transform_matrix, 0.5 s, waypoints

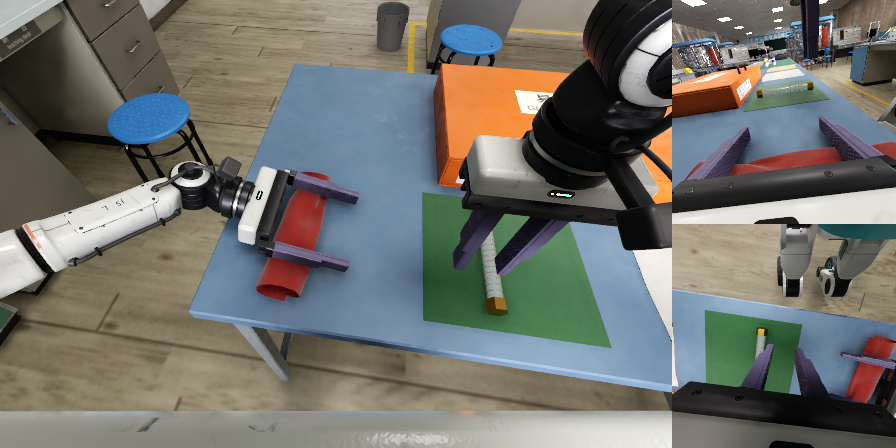R 325 -178 122, 1 0 -100, 15 99 0, 40. L 442 -18 18, -14 -95 -27, -99 15 0, 128. Base. Head 0 55. Camera 142 0 459, 57 0 -82, 0 -100 0
right matrix: -0.989 0.148 0.007 0.325 0.148 0.989 0.002 -0.178 -0.006 0.003 -1.000 0.122; gripper: 0.040
left matrix: -0.043 -0.989 -0.140 0.442 -0.262 0.147 -0.954 -0.018 0.964 -0.004 -0.265 0.018; gripper: 0.128
base: 0.000 0.000 0.000
head: -0.001 0.959

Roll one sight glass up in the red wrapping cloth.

right matrix: -0.989 0.148 0.006 0.326 0.148 0.989 0.002 -0.178 -0.006 0.003 -1.000 0.122
left matrix: -0.038 -0.989 -0.140 0.447 -0.256 0.145 -0.956 0.011 0.966 -0.001 -0.258 0.016
